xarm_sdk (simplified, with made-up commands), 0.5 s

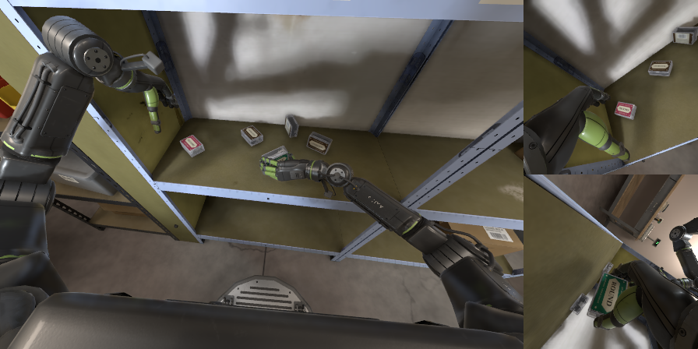R 535 -13 65, 86 46 -24, -50 85 -18, 83, tips 15 -2 125, 21 95 125, 4 96 125, -12 97 121, -28 92 108. L 520 308 241, 0 0 -100, -100 0 0, 96, tips 15 12 123, 21 -106 124, 4 -106 125, -13 -107 122, -28 -104 102. Camera 97 7 542, 61 5 -79, 8 -100 0
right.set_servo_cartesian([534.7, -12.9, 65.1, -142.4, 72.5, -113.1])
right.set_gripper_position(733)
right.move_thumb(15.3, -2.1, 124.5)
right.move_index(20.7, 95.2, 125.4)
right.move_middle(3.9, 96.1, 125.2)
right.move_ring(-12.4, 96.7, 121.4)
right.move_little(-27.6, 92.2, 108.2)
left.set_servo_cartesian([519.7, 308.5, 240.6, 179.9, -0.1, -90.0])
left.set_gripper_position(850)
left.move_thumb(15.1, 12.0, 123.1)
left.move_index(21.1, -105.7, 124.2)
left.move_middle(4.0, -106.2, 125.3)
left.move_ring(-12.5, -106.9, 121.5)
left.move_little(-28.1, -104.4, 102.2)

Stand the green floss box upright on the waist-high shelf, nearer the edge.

right.set_servo_cartesian([523.2, -8.8, 48.8, -182.6, 70.9, -161.1])
right.set_gripper_position(600)
right.move_thumb(15.0, 15.4, 125.5)
right.move_index(20.1, 84.3, 126.4)
right.move_middle(4.0, 91.8, 125.3)
right.move_ring(-12.5, 92.7, 122.4)
right.move_little(-27.4, 92.8, 108.1)
left.set_servo_cartesian([519.7, 308.5, 240.7, 180.0, -0.1, -90.0])
